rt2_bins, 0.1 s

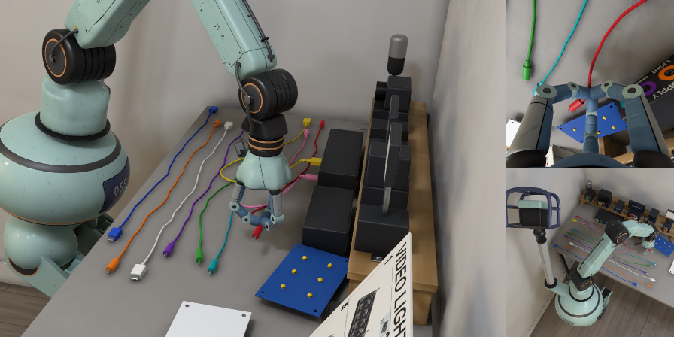R 427 -261 47, 0 -2 -100, 98 19 0, 0, tips 0 -7 133, 7 3 133, -3 6 132. Base. Camera 602 -1222 652, -18 88 -45, 98 22 3

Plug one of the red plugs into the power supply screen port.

0 127 136 128 127 128 154 235 128 129 127 126 127 126 130 127 127 128 128 128
